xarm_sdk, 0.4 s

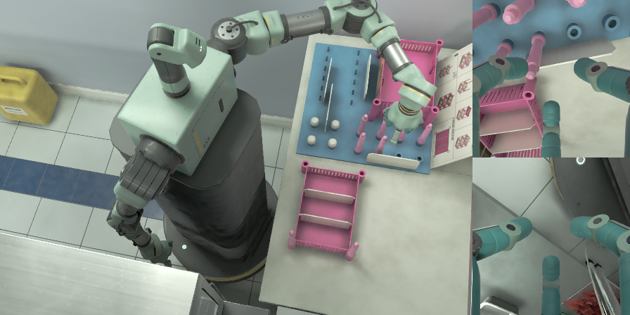R -71 -290 479, -3 7 -100, 89 46 0, 40, tips 0 -28 147, 24 14 147, -24 14 147. L 540 312 1046, -1 -1 -100, 84 54 -1, 47, tips 0 32 146, 28 -16 147, -27 -16 146. Base. Camera 525 -447 2428, -25 31 -92, 88 47 -8
right.set_servo_cartesian([-71.4, -289.8, 478.8, 179.8, -4.4, 117.3])
right.set_gripper_position(238)
right.move_thumb(0.0, -28.1, 146.5)
right.move_index(24.2, 13.7, 146.6)
right.move_middle(-24.2, 13.8, 146.6)
left.set_servo_cartesian([539.6, 312.0, 1045.9, -179.4, 0.1, 122.8])
left.set_gripper_position(282)
left.move_thumb(0.0, 31.6, 146.3)
left.move_index(27.5, -15.9, 146.7)
left.move_middle(-27.3, -15.6, 146.1)
base.move(0.0, 0.0, 0.0)

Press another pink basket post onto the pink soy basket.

right.set_servo_cartesian([-71.4, -289.7, 478.9, 179.8, -4.5, 117.3])
right.set_gripper_position(240)
right.move_thumb(0.0, -28.3, 146.7)
right.move_middle(-24.2, 13.7, 146.6)
left.set_servo_cartesian([563.6, 382.5, 1030.9, -179.7, -0.2, 136.8])
left.set_gripper_position(284)
left.move_thumb(0.0, 31.2, 146.3)
left.move_index(27.7, -15.9, 146.6)
left.move_middle(-28.0, -16.3, 146.0)
base.move(0.2, -0.1, 0.0)
